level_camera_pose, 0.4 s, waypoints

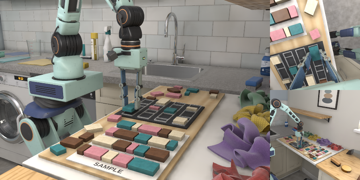R -14 271 844, 0 100 0, -88 0 48, 35. Base. Camera 325, 0 26 96, 100 0 0
R497568461500600500412500548035 B500500500

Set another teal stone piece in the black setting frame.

R497571461500600501412500547029
